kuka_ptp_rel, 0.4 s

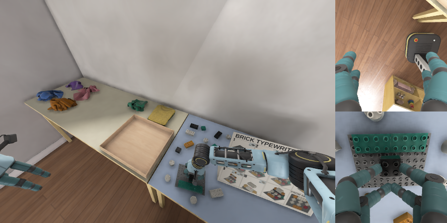R joints 57 44 -97 105 58 -66 -4, 379 -145 55, 1 4 -100, 30 95 4, 24, tips 18 -21 129, 19 20 130, -19 5 126, -19 -5 126. L joints 99 117 -88 131 -87 100 -76, 273 450 338, 0 0 -100, 0 -100 0, 112, tips 19 66 131, 19 -66 131, -19 -66 131, -19 66 131. Torso joints 770. Base. Camera 136 -1 737, 74 -2 -67, -3 -100 0

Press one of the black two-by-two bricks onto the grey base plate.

R: PTP_REL {A1 -1.07, A2 -1.90, A3 -0.48, A4 -2.84, A5 -0.35, A6 0.62, A7 -0.37}
R: GRIP(9.4)
R: SET_index({index_x 0.0, index_y -1.0, index_z 0.0})
